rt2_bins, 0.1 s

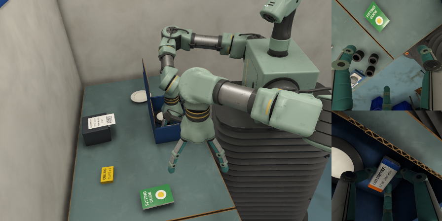R 406 -10 20, 0 0 -100, -22 97 0, 40, tips 0 -34 147, 19 15 145, -20 15 145. L 320 358 236, 0 -1 -100, 1 -100 1, 142, tips 0 82 147, 71 -41 147, -71 -41 147. Base. Camera 348 885 796, 8 -80 -60, -100 -4 -7

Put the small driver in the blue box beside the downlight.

0 128 128 128 128 128 128 210 128 128 128 128 128 128 128 128 128 128 131 127 124 127 131 0 128 128 128 128 128 128 128 128 128 128 128 128
